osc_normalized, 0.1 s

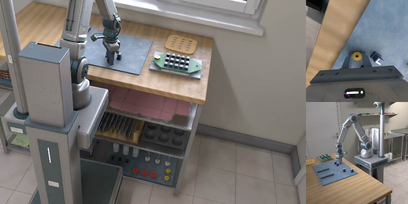R 416 -68 20, 0 0 -100, 81 59 0, 29. Base. Camera -948 -418 971, 76 5 -65, 17 -98 11

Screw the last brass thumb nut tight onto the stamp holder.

[-0.001, 0.000, 0.064, 0.000, 0.000, 0.000, 1.00, 0.000, 0.000, 0.000]
